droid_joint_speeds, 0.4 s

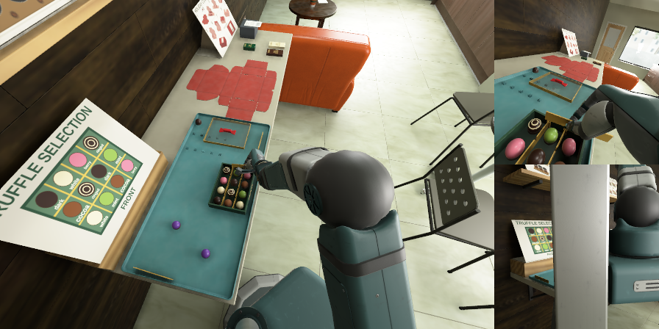R joints -71 44 110 -23 37, 227 591 88, -25 38 -89, 74 67 8, 0, tips 15 40 123, 16 52 125, 7 45 63. Torso joints 710. Base. Head 55 58. Camera -21 229 797, 30 43 -85, 82 -57 0

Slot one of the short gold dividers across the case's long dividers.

[0.00, 0.00, 0.00, 0.00, 0.00, 1.00, 0.000, 0.000, 0.000, 0.000, 0.000, 0.000, 0.000, 0.000, 0.000, 0.000, -0.272, 0.006, -0.111, 0.00, 0.00]
